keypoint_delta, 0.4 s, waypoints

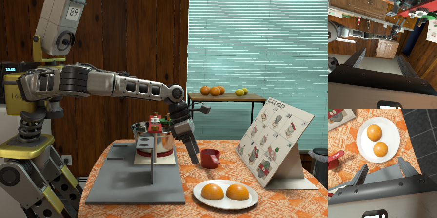R 105 323 928, 37 93 -5, -14 0 -99, 85. L -174 154 1443, 20 3 -98, 98 0 20, 92. Base. Camera 1227, 0 19 98, 100 -1 0

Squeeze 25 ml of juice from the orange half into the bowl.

done
